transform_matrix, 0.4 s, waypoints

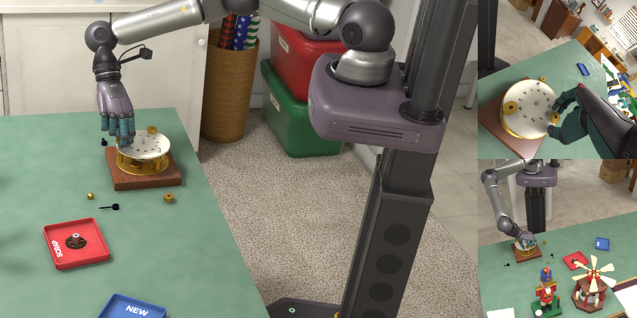R 575 11 98, 1 0 -100, -53 85 0, 30, tips 15 24 125, 24 69 125, 6 69 125, -10 40 66, -21 39 60. Base. Camera 260 1416 977, 2 -84 -54, -99 -9 11
matrix: -0.851 -0.526 0.007 0.575 -0.526 0.851 0.001 0.011 -0.006 -0.003 -1.000 0.098; gripper: 0.030; thumb: 0.015 0.024 0.125; index: 0.024 0.069 0.125; middle: 0.006 0.069 0.125; ring: -0.010 0.040 0.066; little: -0.021 0.039 0.060
base: 0.000 0.000 0.000

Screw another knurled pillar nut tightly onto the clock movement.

matrix: 0.020 -1.000 0.003 0.576 -1.000 -0.020 -0.001 0.013 0.001 -0.003 -1.000 0.099; thumb: 0.015 0.023 0.125
